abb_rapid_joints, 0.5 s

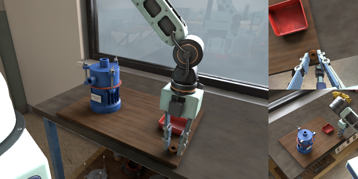R joints -34 61 -50 116 75 45 99, 453 -52 43, 0 0 -100, 27 -96 0, 28. Torso joints 438. Base. Camera 58 -273 423, 64 64 -42, 72 -69 4
MoveAbsJ [-34.3,61.4,-50.4,115.9,74.7,44.5,99.4], vmax, fine, tool0;
g_MoveTo 28.5;
Set_torso [437.8];
Set_base [0.0,0.0,0.0];

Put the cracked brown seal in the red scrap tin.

MoveAbsJ [-38.8,62.9,-55.2,103.4,66.0,53.2,116.1], vmax, fine, tool0;
g_MoveTo 18.2;
Set_base [0.1,0.0,0.0];
